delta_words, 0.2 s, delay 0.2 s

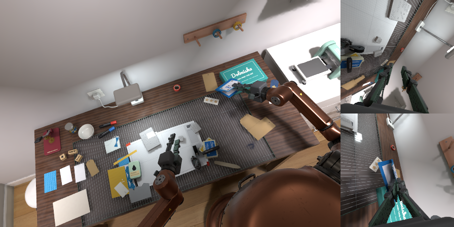R 217 1099 684, -63 51 59, -21 -84 50, 0. L -122 1017 353, 9 50 86, -42 -76 49, 30. Camera 2048, -13 89 44, 99 14 0

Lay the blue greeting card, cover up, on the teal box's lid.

R right 68 down 12 away 89 tipaway 7 cw 14 tipright 5 close 1 L right 0 tipaway 0
